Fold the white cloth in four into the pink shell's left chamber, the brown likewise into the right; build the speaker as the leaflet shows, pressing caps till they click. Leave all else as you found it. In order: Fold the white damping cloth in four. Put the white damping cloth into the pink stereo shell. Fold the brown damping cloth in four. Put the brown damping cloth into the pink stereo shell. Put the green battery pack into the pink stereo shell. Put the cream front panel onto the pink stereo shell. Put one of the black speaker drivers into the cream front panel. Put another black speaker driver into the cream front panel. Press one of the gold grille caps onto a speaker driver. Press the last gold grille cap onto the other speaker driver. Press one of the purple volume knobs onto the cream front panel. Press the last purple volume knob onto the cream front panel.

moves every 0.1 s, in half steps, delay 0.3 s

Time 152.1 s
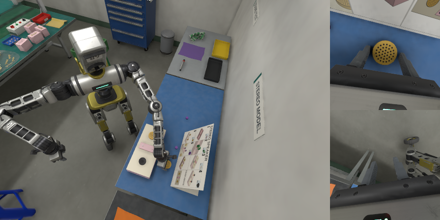C557 R364747315500600500453500588040e300685349 L526786317532594490471500404072e498711390

hold
hold
L500494500
L500486500
L502470499
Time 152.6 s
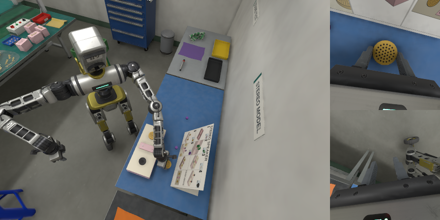C557 R364747315500600500453500588040e300685349 L526786317532594490471500404059e498711390

L499452498
L500454500
L500476500
hold
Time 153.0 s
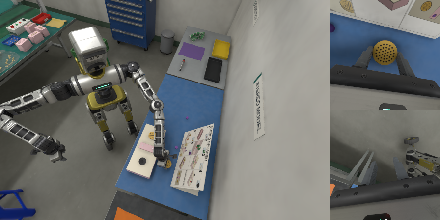C557 R364747315500600500453500588040e300685349 L526781317533594490471500404059e501710391

hold
hold
hold
L492472501500502500500
L481444501500506500500
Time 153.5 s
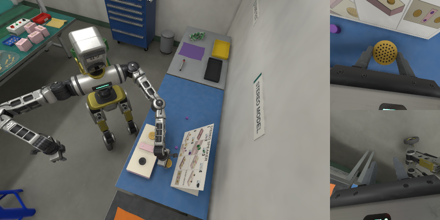C557 R364747315500600500453500588040e300685349 L526777317532594490471500404059e503707392

L461428499500514500500e528462513
L441428500500522500500e526460512
L423434500500526500500
L415442501500528500500
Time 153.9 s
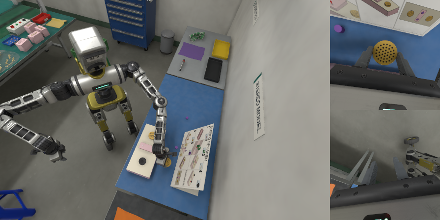C557 R364747315500600500453500588040e300685349 L523768317532594489467500406059e506704393

L408460499502530499500
L402478499503532501500
L400504500501534502500e486500484
L406526500500532500500
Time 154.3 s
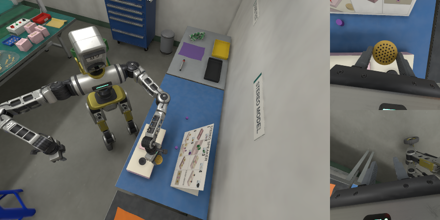C557 R364747315500600500453500588040e300684349 L506754317530594482449500414059e510697396

L434546499500524500500
L462554501501514502500
L485534501
L496510499
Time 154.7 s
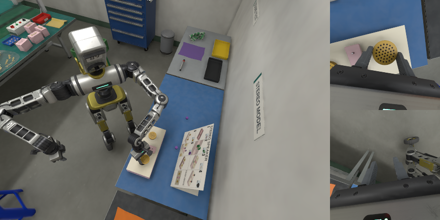C557 R364747315500600500453500588040e300685349 L485757317525594476429500429059e507697393

hold
hold
L501512502
L501524502
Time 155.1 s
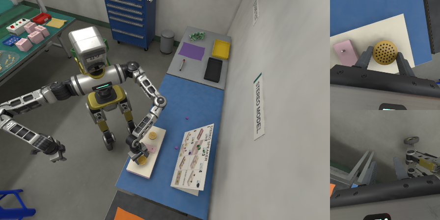C557 R364747315500600500453500588040e300685349 L482763317523594475427500432059e505701392

L501526502
L500520500
L500518500
L500516500
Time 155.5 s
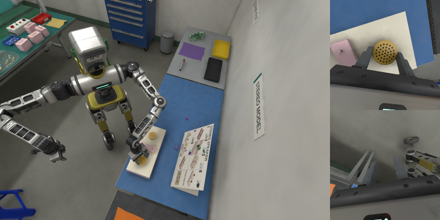C557 R364747315500600500453500588040e300685349 L482766317523594475427500432059e505703392

L500510500
hold
L500504500500500500500
hold
